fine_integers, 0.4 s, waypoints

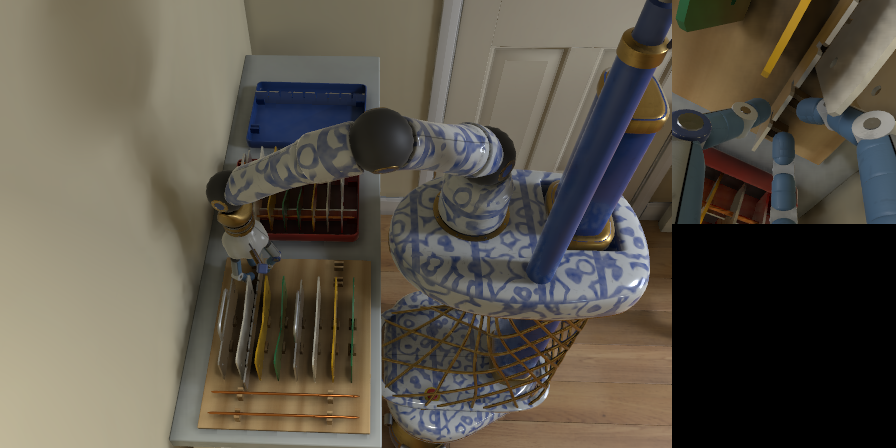R 510 120 54, -8 -1 -100, 100 1 -8, 23, tips 0 -20 146, 17 10 146, -17 9 146. Base. Camera 295 820 1143, 4 -60 -80, -100 -4 -2
51028,12047,5353,-21697,-21937,966,2287,0,-1981,14630,1675,987,14645,-1666,925,14639,0,0,0

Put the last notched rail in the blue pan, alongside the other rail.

50860,11961,3816,-21702,-21945,944,2293,0,-2010,14649,1668,911,14645,-1669,931,14646,-24,14,0
